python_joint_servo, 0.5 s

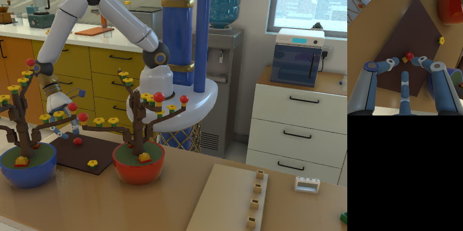R joints 45 37 1 112 39 55 -84, 415 -163 46, 19 55 -81, 96 9 28, 32, tips 0 -24 147, 21 12 146, -21 12 146. Torso joints 503. Base. Camera 1198 559 585, -84 -35 -42, -39 92 1
arm.servo_j([0.793, 0.652, 0.018, 1.951, 0.684, 0.964, -1.470])
arm.gripper.move(0.032)
arm.move_thumb(0.000, -0.024, 0.147)
arm.move_index(0.021, 0.012, 0.146)
arm.move_middle(-0.021, 0.012, 0.146)
torso.move(0.503)
base.move(0.000, 0.000, 0.000)

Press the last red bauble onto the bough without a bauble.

arm.servo_j([0.503, 0.486, -0.096, 2.074, 0.543, 0.732, -1.057])
arm.gripper.move(0.033)
